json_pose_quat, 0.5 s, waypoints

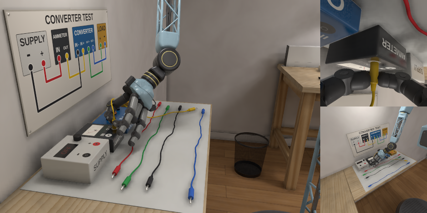R 677 226 64, 48 62 -62, -80 59 -3, 5, tips 0 -15 155, 30 95 176, 0 13 158, -30 95 176. Camera 333 932 408, 24 -91 -35, -97 -26 0
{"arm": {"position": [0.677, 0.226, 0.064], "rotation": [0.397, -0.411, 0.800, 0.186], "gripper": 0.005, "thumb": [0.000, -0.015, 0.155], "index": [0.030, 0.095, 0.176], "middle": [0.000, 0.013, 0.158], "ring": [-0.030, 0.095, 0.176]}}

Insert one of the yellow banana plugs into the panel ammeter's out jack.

{"arm": {"position": [0.677, 0.227, 0.065], "rotation": [0.397, -0.411, 0.800, 0.185], "thumb": [0.000, -0.016, 0.155], "index": [0.030, 0.094, 0.177], "middle": [0.000, 0.012, 0.159]}}
